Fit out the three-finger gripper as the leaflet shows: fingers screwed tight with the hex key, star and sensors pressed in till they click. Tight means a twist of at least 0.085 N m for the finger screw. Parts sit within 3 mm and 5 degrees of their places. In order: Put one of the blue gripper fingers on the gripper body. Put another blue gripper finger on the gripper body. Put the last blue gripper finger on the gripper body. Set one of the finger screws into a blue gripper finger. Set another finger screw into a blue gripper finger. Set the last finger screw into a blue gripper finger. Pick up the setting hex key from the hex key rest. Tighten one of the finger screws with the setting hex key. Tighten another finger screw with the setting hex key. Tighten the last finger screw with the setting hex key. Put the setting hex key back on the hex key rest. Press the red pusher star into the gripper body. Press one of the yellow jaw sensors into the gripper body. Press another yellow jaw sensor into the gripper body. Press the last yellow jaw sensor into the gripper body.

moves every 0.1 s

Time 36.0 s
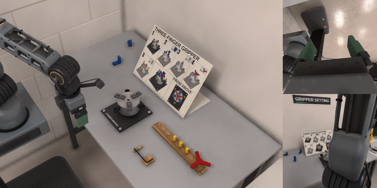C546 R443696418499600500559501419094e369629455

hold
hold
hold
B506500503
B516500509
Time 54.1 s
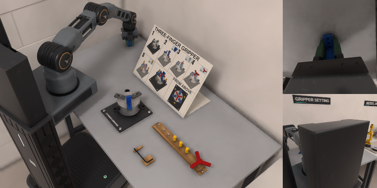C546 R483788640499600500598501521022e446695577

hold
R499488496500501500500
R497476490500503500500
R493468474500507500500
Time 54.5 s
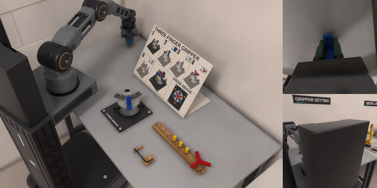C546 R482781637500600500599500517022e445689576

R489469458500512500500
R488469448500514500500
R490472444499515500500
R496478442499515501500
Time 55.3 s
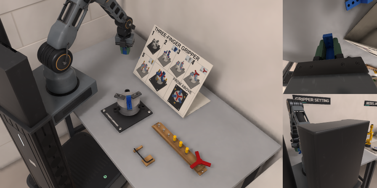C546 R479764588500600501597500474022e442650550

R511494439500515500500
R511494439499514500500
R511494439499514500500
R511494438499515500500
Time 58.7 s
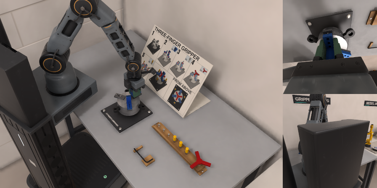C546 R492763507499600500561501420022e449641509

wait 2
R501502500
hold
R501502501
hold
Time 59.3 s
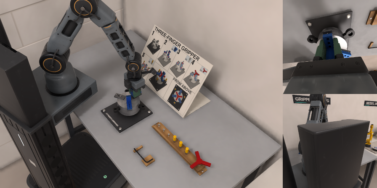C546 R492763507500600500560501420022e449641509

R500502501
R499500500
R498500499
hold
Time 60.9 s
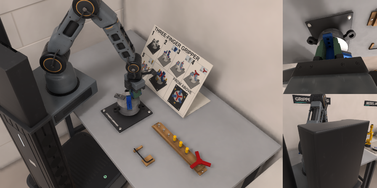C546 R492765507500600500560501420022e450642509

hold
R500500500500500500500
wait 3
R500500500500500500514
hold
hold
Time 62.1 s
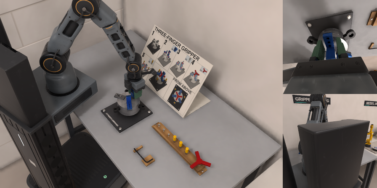C546 R492763507500600500560501420036e449641509

R499463500
R500451501500499500520
R500451511499493501500
R498460525497486503500
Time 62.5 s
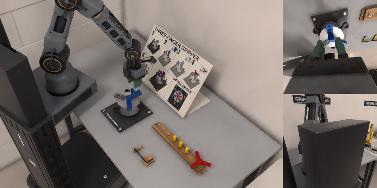C546 R492744509500600500563500422036e434633510

R497477541495476504500
R496495553494467505500
R496507559493463505500
R497510561492462504500
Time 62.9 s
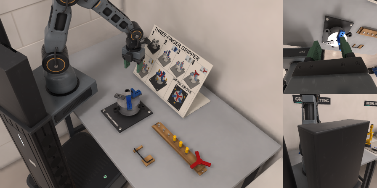C546 R490739526496600491587499450056e433633517

R496510560492462503500
R496510560492463501500
R497510561492463500500
R498510561492463499500
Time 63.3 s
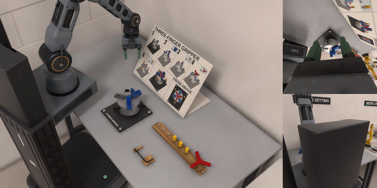C546 R489743555503597475599500511056e437638532

R498510562492462498500
R498511561493462496500
R500513561493461495500
R504516561494459494500
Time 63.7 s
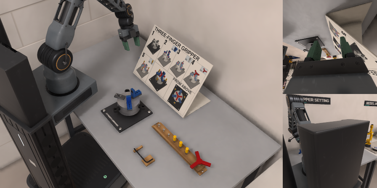C546 R489748581523593471578500562056e437645547

R512524556495456492500
R520533547495454491500
R528539534497455490500
R532543521499458491500
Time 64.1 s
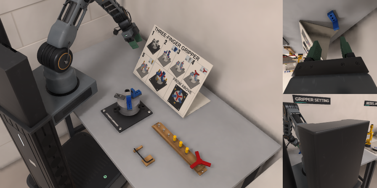C546 R498761601550586488524500597056e440656559

R527537510500468493500
R519527505501478496500
R510515502501488498500
hold
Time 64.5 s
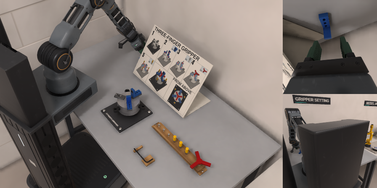C546 R508772604557582505490500600056e447664561

hold
hold
R500508500500500500488
R501516499
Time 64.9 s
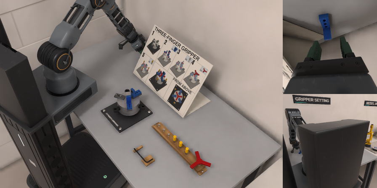C546 R508774604557582507489500599056e448665562

R501521499500501500500
R500522498
R500520498500501500500
R501515499
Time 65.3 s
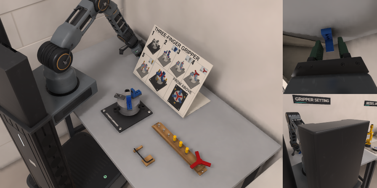C546 R508783603557582506490500599044e450671565

R501508499
hold
hold
R499500500500500500460
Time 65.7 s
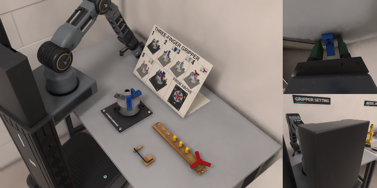C546 R509785603557582506490500600044e451673565

R499500500500500500460
R500500500500500500460
hold
hold
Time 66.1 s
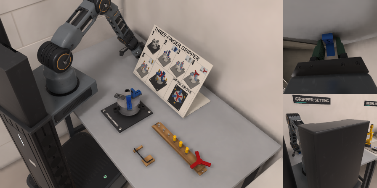C546 R508785603557582506490500600030e451673565

R500500500500500500466
hold
hold
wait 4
R500486500
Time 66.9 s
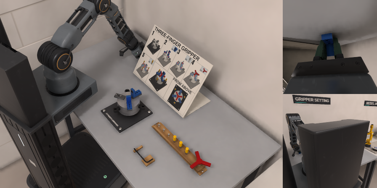C546 R508785603558582506490500600022e451673565

R499472500500501500500
R491462499500505500500
R481457499500510500500
R471453497500516500500
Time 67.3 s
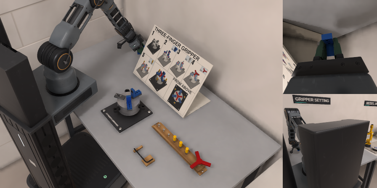C546 R504770603558582502498499600022e445661561

R465453491500522500500
R471456476499527500500
R484462459499529500500
R501474446499528501500
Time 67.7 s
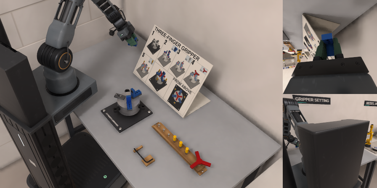C546 R492751593555582481534499594022e434648554

R514485440499525501500
R520490437499524500500
R521491436499523500500
R521491437500523500500
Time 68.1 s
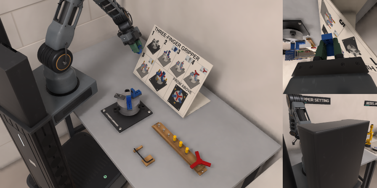C546 R499746567544582463564500577022e437643543

R521491438500523499500
R521491437499523499500
R521490438499523500500
R521490438499523500500
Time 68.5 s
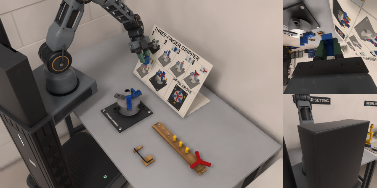C546 R507742540529582451586500550022e442641532

R521491439499522500500
R520491438499522500500
R520492438499523500500
R520495440500523499500
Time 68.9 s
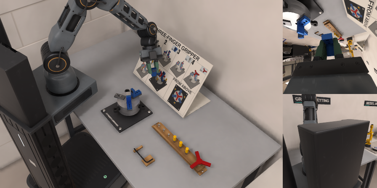C546 R515738513511582444598500520022e449642523

R519499445500522499500
R512510464499513500500
R505519484
R502514495
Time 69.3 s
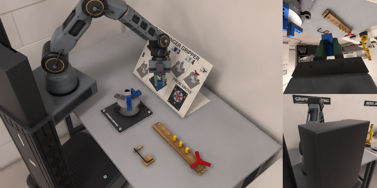C546 R520740498500582443600500499022e456646517

R500505498
hold
hold
hold
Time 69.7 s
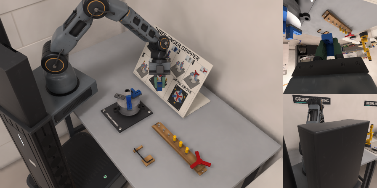C546 R521743497500582443600500499022e457647517

B499500502
B498500507
B495500514
B492500522
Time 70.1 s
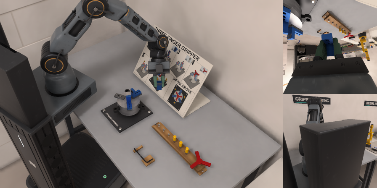C546 R520743499502582443600500502022e456647517

R500500501 B489500530
B487500537
B485499543
B482499549
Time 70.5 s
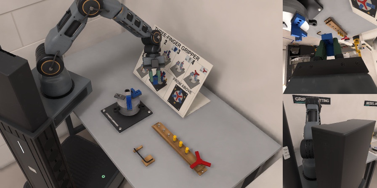C546 R515743510509582443599500514022e450647519

B480499554
R499499500 B478499559
B476499565
B475498571
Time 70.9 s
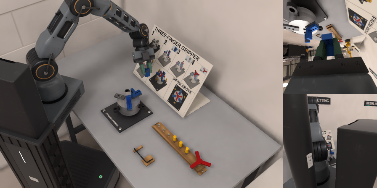C546 R507743521518582445595500530022e440647521

B474498574
B472498576
R500500500 B471498577
B471498581
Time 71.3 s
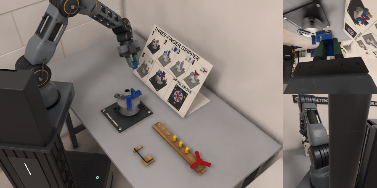C546 R492743536530582451586500551022e427647520

B470498584
B470497584
B471497583
B471497581
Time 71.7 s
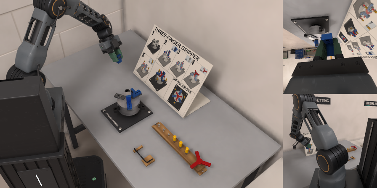C546 R470743549543582462567500574022e414647515

B471498577
B472498577
B473498576
B474498572
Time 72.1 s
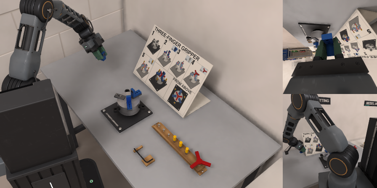C546 R450743554550582472548500587022e403647508

B476498567
B478498561
B480498557
B482498551
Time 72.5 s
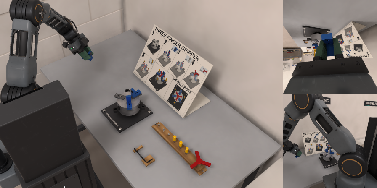C546 R434743554555582482532500595022e396647501

R501500500 B484498545
B486499538
B489499530
B491499525
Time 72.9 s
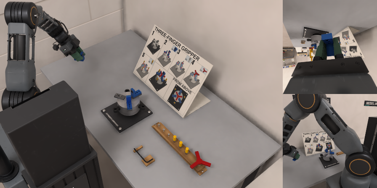C546 R425743553556582488521500598022e392647495

B494499519
B497499511
R501500500 B497499503
B488499495
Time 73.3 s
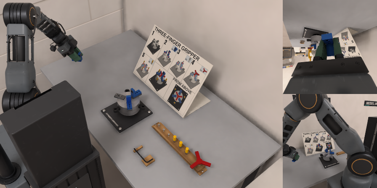C546 R423743552557582489519500598022e391647493

B474499484
B461500470
R502499499 B451501459
R502500500500501500500 B443502455
